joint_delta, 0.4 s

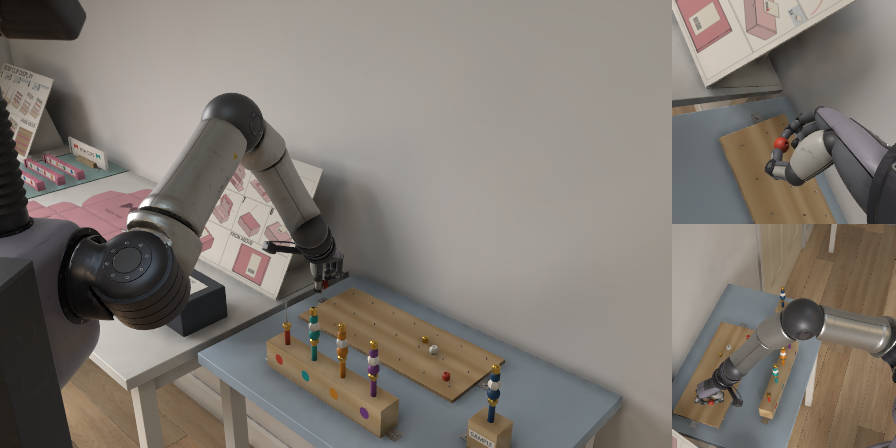R joints 124 9 -14 93 -47 10 48, 571 -292 68, 0 0 -100, 98 -21 0, 8, tips 15 23 90, 16 51 91, 5 37 59, -8 34 53. Torso joints 786. Base. Camera -625 -527 764, 90 16 -41, 17 -99 -1

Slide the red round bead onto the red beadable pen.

R682402428782546600475498t500500499i500499499m500500500r500500500 B500500500
